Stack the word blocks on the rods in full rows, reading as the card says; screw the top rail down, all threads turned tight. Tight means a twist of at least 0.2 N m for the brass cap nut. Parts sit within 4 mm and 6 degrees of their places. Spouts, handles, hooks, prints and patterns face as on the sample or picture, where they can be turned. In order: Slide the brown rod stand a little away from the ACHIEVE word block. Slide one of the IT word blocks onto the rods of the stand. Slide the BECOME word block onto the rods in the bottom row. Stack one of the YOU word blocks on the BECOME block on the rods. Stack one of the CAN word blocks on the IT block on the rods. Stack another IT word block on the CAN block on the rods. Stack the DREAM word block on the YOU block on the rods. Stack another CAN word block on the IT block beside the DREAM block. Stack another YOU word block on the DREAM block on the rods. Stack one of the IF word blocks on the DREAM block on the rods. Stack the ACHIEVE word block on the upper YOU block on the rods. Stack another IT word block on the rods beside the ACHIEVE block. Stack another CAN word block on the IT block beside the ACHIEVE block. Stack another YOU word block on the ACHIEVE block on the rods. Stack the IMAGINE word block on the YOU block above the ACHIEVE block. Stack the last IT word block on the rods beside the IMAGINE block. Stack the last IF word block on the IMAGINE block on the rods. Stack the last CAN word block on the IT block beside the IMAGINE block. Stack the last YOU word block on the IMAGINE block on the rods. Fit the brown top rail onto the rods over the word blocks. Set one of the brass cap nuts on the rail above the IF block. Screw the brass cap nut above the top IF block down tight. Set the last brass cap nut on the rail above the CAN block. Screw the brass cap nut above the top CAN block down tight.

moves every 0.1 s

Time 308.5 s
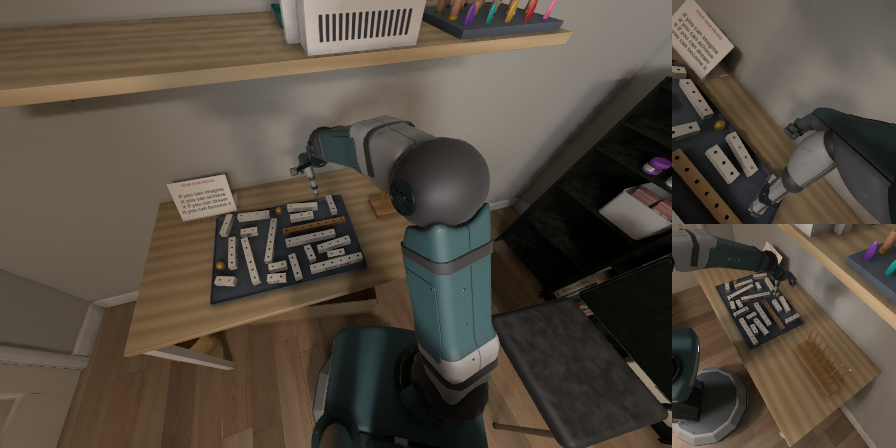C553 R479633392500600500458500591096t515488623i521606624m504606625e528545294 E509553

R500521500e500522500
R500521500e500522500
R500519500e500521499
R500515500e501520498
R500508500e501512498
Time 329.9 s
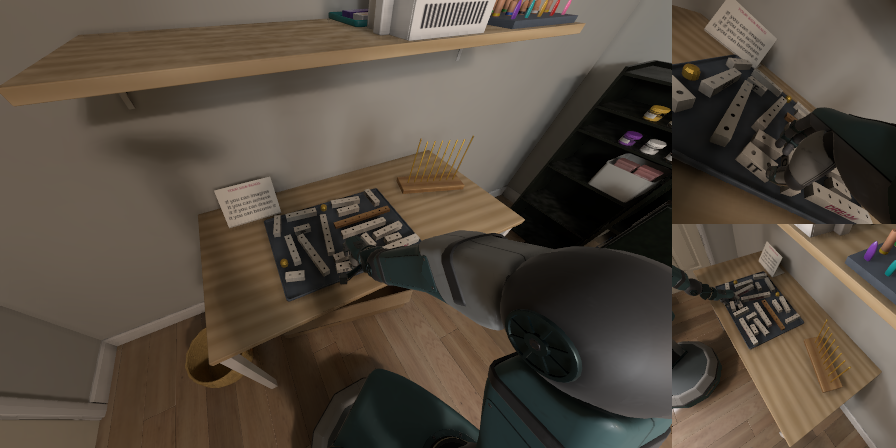C549 R513657347492599514477484596029t515525624i524569625m506569625e543541261 E535549

R499511499
R499514500
R499514500
R500511500
R500507500
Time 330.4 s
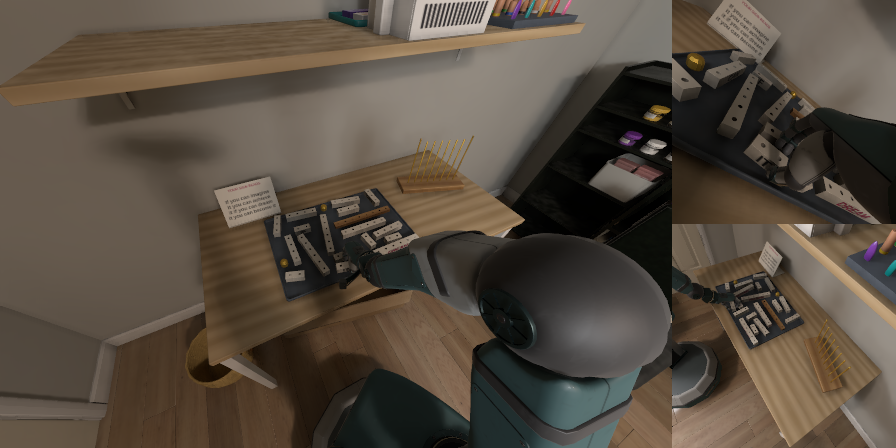C549 R512663347492599514477485596029t515525624i524569625m506569625e541543266 E535549

R500504500
hold
hold
hold
Rt500504500i500496500m500496500
hold
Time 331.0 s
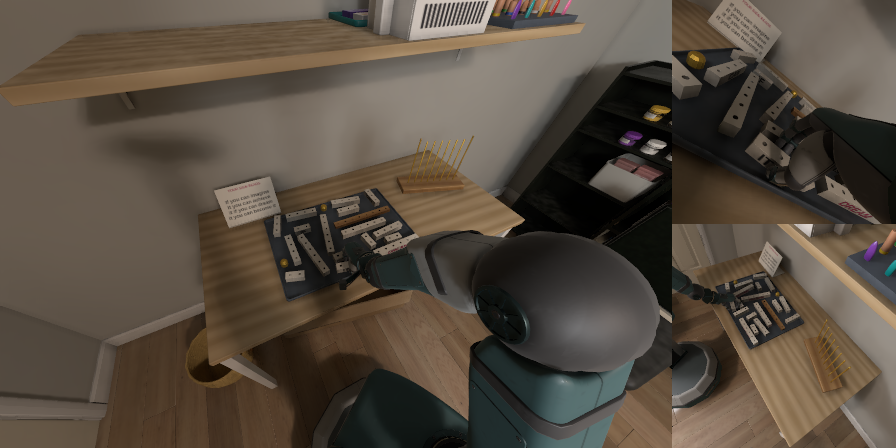C549 R512664347492599514477484596028t515526624i524569625m506568625e541543266 E535549

Rt500504500i500496500m500496500
Rt500504500i500496500m500495500
Rt500499500i500495500m500501500
Rt500503499i500499499m500499499
Rt501508498i500498499m500498499
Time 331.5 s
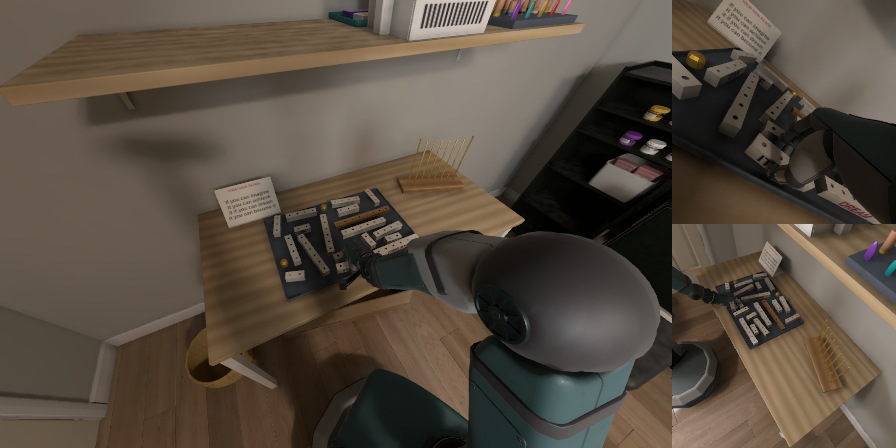C549 R512664347492599514477484596022t515528624i524564625m506565625e541543266 E535549

Rt501512497i499498499m500495498
Ri499496499
Ri499495499
hold
hold
R500491500
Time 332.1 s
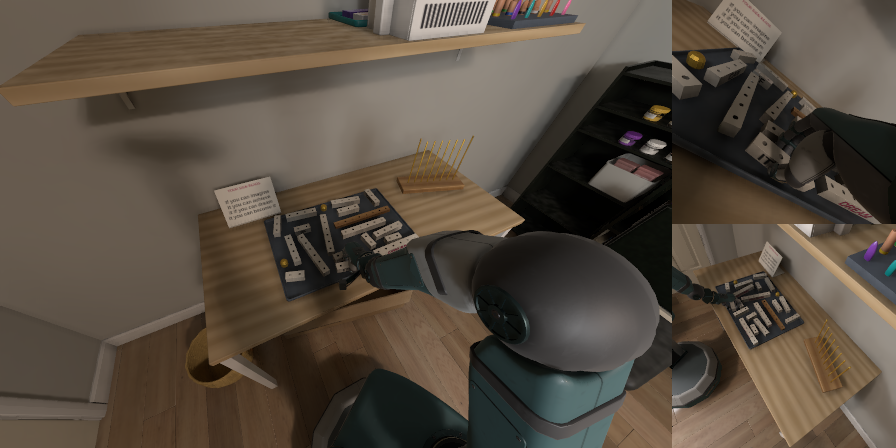C549 R512664347492599514477485596020t515530624i524565625m507564625e541543266 E535549

R502482501
R509476503500502500500
R519476506500504500500
R530475510500506499500
R540474513500508498500
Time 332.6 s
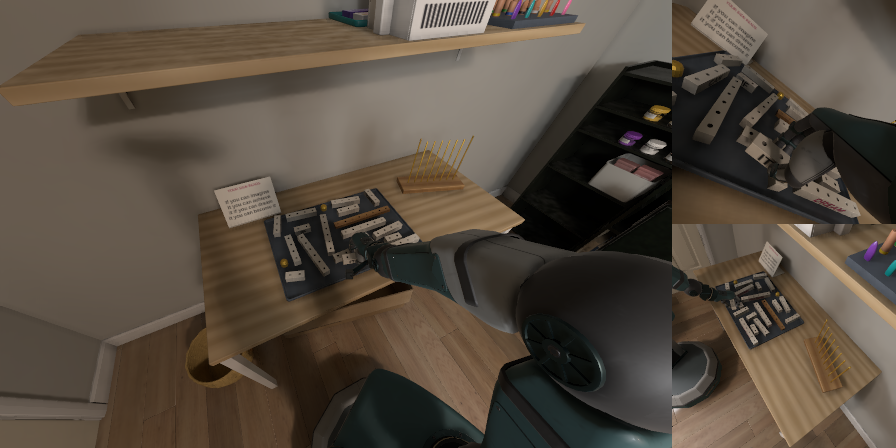C549 R520653349493599514482484597020t515529624i524565625m507564625e546539258 E535549

R545474514500509498500
R547474513500509498500
R548474513500509498500
R549474512500509498500
R549474512500509498500
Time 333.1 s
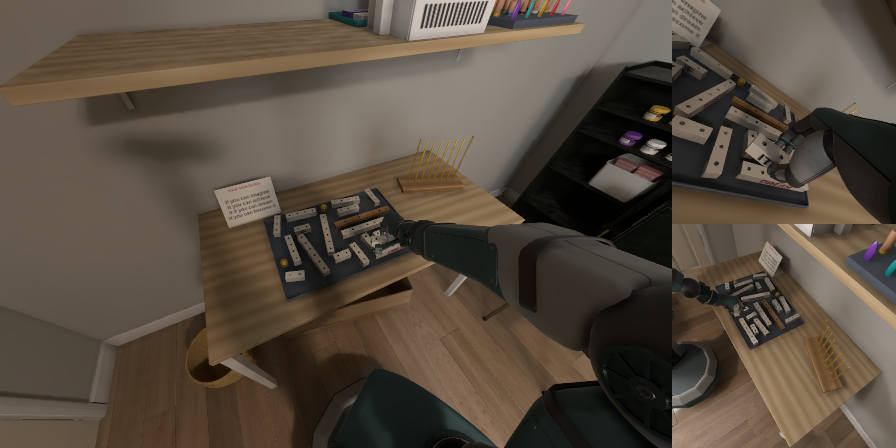C549 R543640356498599515497485599020t515530624i524565625m507564625e552537251 E535549

R549474511500509498500
R549474510500509498500
R549474509500509498500
R550475509499509498500
R550475508499508498500
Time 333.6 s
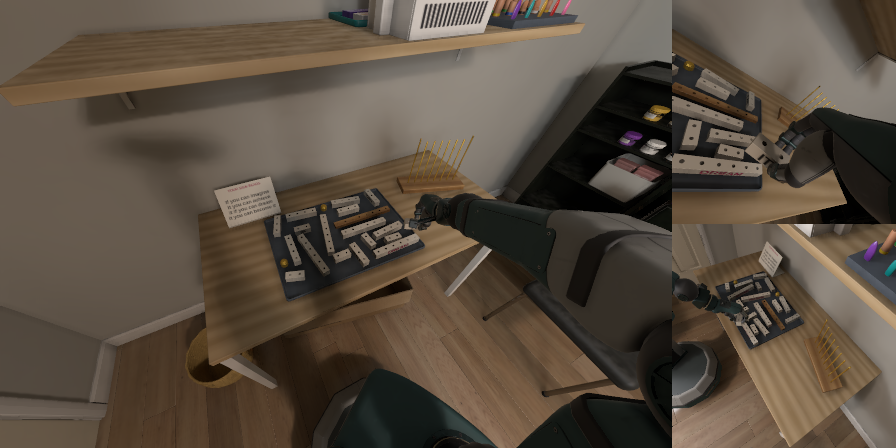C549 R567626361503599514512486598020t515530624i524565625m507564625e556536248 E535549

R550475507500508498500
R550474506500508498500
R550474506500508498500
R550475505499508498500
R550475504499508498500
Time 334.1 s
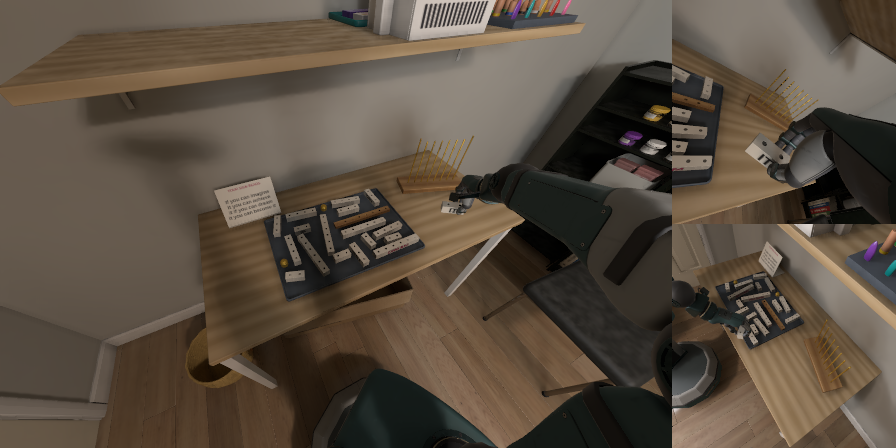C549 R592613364507599512526486596020t515530624i524565625m507564625e560536250 E535549

R550475503499507498500
R549476502500507498500
R547477501500507498500
R540480500500506499500
R530485500499504499500
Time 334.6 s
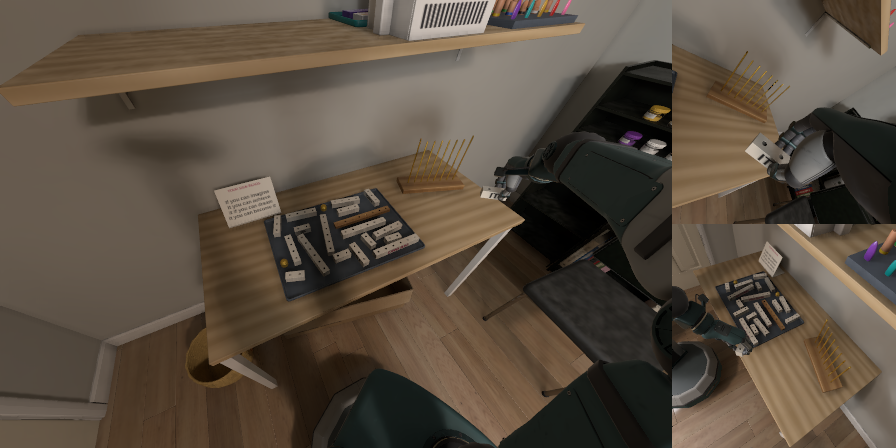C549 R616601366511599510537487592020t515530624i524565625m507564625e565538254 E535549

R517492499
hold
hold
hold
hold
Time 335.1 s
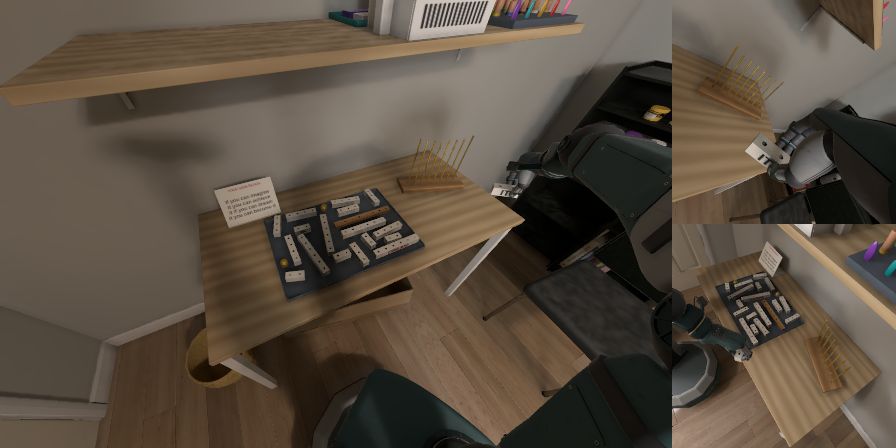C549 R620599365511599509538487591020t515530624i524565625m507564625e566539254 E535549

B504500497
B511500492
B521500486
R501501502 B529500481
B537499476
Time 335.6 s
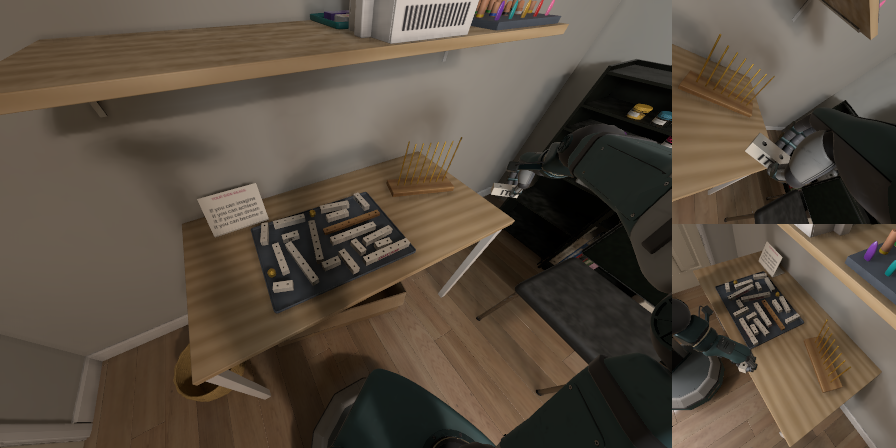C549 R620599365512599509538487591020t515530624i524565625m507564625e565539253 E535549

R501500500 B544499470
B551499467
B557498463
B562498458
B566497455
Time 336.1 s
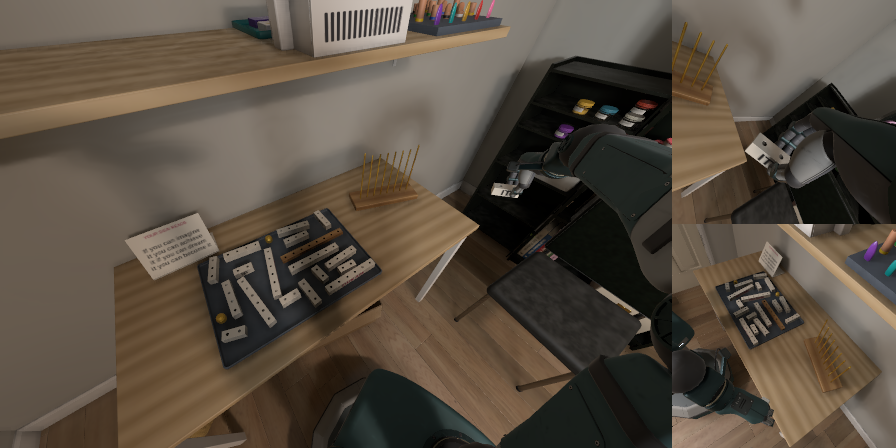C549 R621599365512599509538487591020t515530624i524565625m507564625e567539255 E535549

B570497454
B572497452
B574497452
B574496450
B573496451
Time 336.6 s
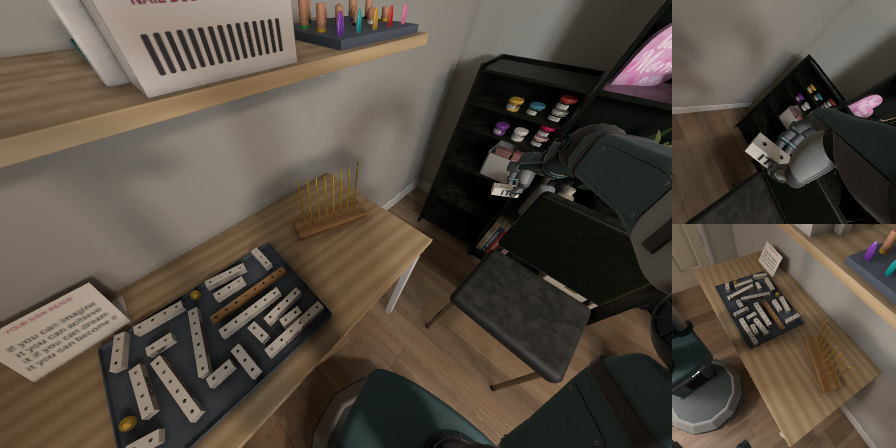C549 R620599365512599509538487591020t515530624i524565625m507564625e564539252 E535549

B572497454
B569497457
B565497457
B560497459
B555498464
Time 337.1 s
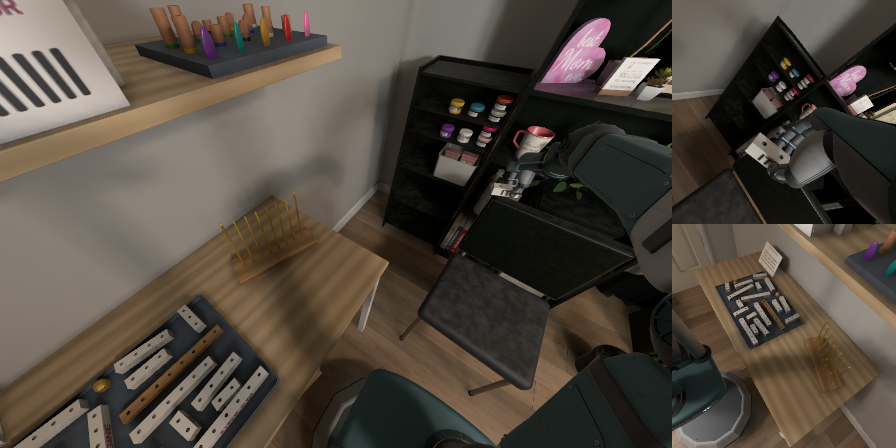C549 R620599365511599509538487591020t515530624i524565625m507564625e564539252 E535549

B549498469
B542498473
B534499478
B526499485
R498499499 B518499489
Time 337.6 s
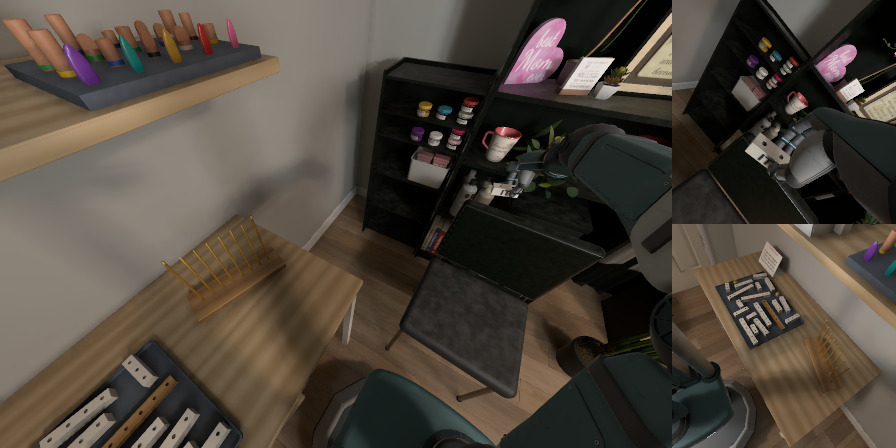C549 R620599365511599509538487591020t515530624i524565625m507564625e566539254 E535549

B509499493
B502499500
B500499507
B500499516
B500499526
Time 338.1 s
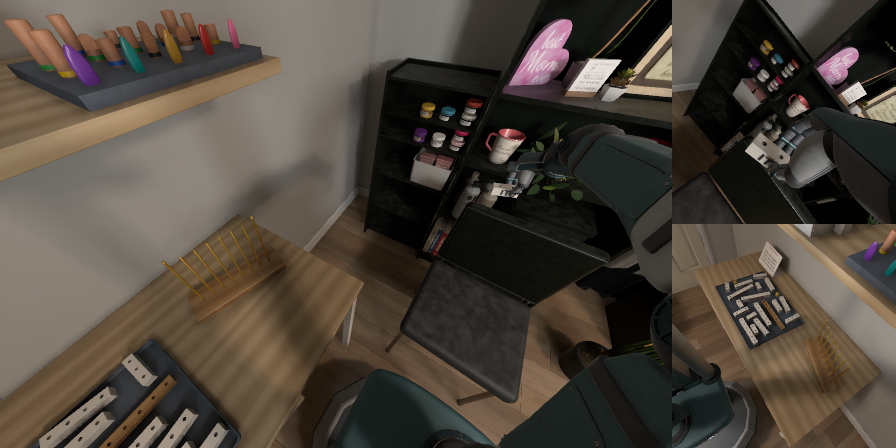C549 R620599365511599509538487591020t515530624i524565625m507564625e567539254 E535549

R499500501 B500499536
B500499544
B500499551
R500500500 B500499559
B500499565
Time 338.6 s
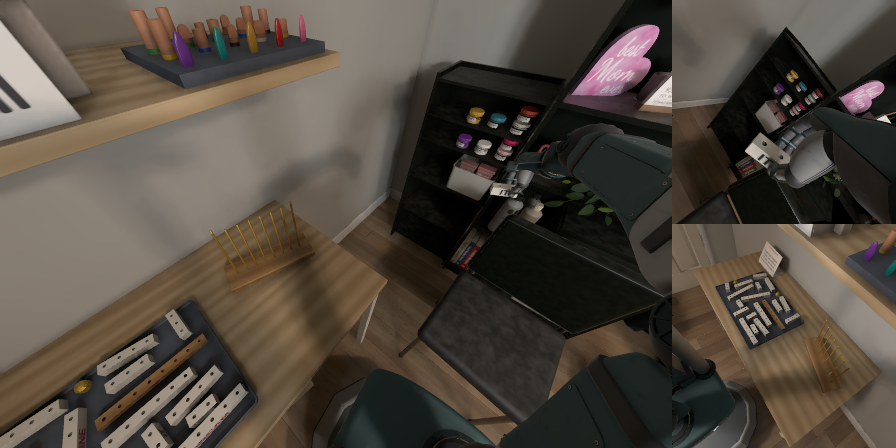C549 R620599366511599509538487591020t515530624i524565625m507564625e566539255 E535549

R499500500 B500499572
B500499576
B501499580
B501499582
B501499585
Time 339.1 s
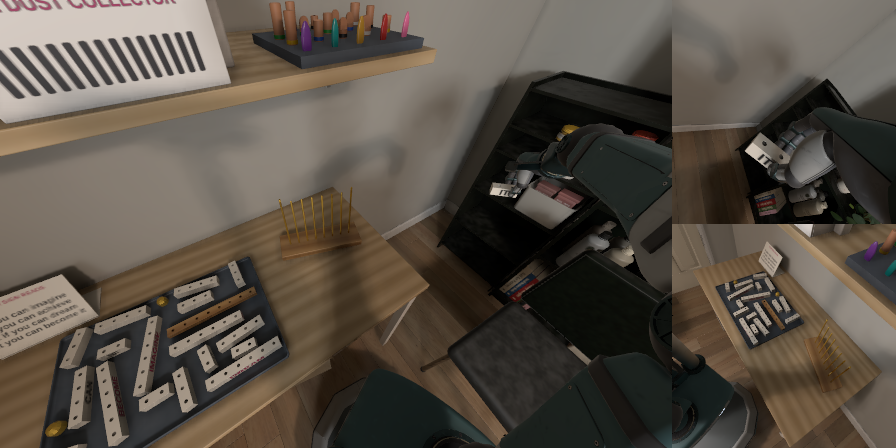C549 R620599365511599509538487592020t515530624i524565625m507564625e567539254 E535549

B501499586
R499499500 B501499585
B501499584
B501499582
B501499579
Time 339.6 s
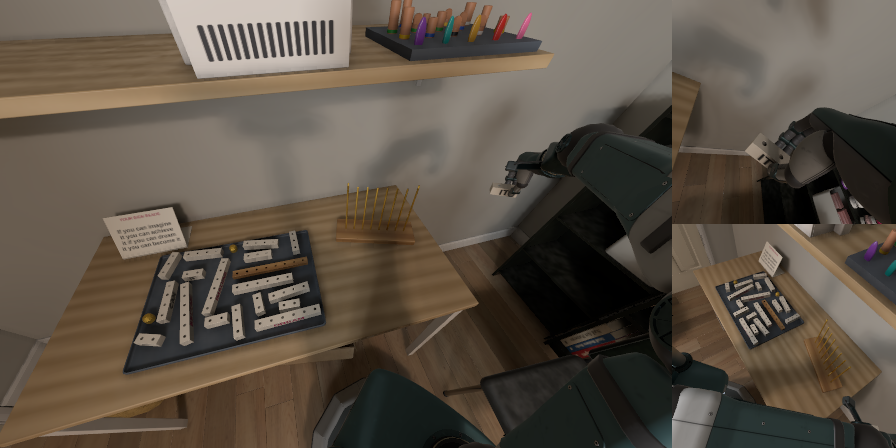C549 R620599366511599509538487592020t515530624i524565625m507564625e567539254 E535549

B501499574
R500500500 B501499569
B501499563
R500500500 B501499557
B501499549
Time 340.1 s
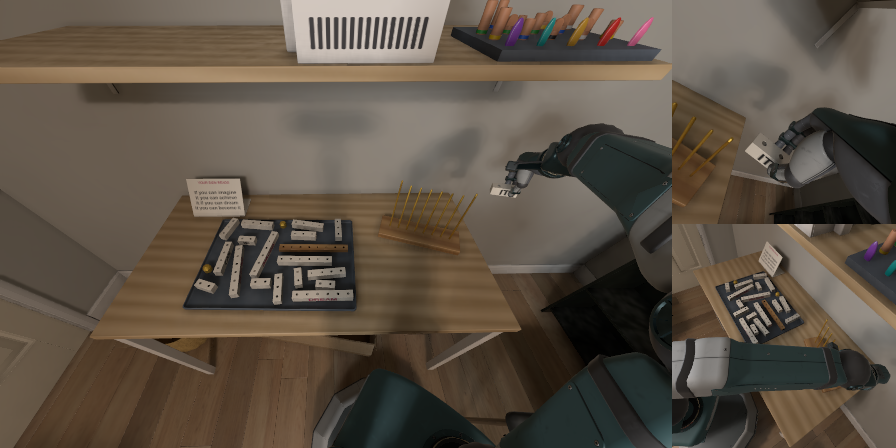C549 R620599366511599509538487592020t515530624i524565625m507564625e567539254 E535549

R501500500 B501499541
B501499533
B501499524
B501499515
R501500499
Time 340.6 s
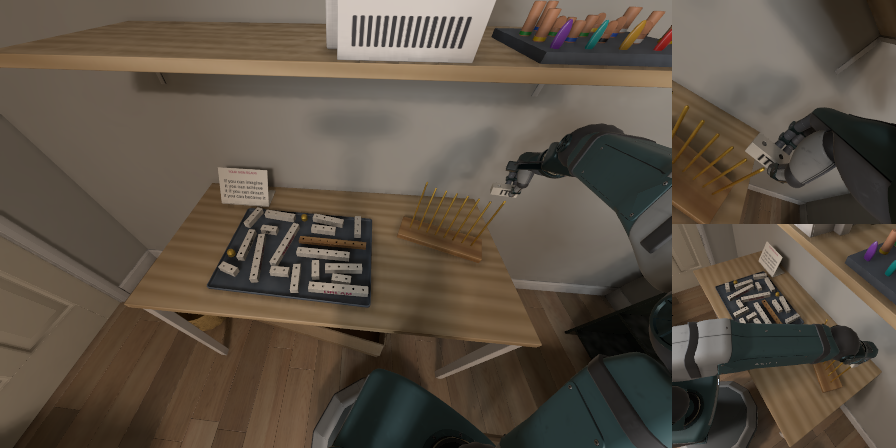C549 R620599366511599509538487591020t515530624i524565625m507564625e567539255 E535549

hold
hold
hold
R501503501 B500500500
R502506501501499499500
R502508501
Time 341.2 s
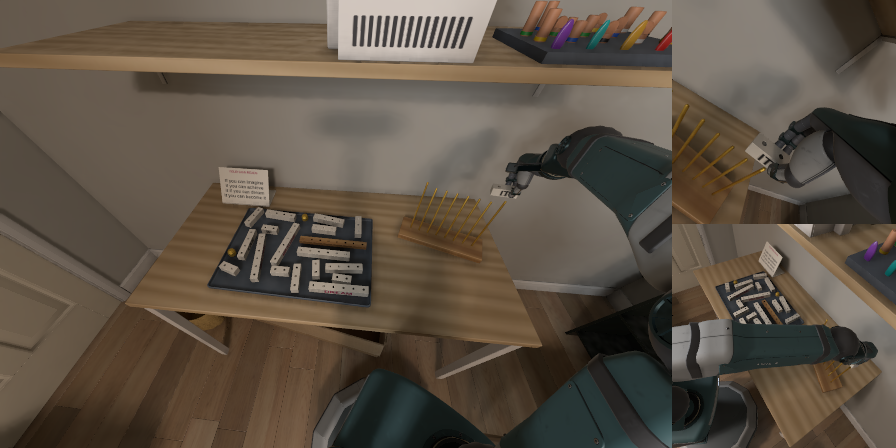C549 R621600366512599510538486592020t515530624i524565625m507564625e567539255 E535549

R501506500
R501504500500500500500
R501503500
hold
hold
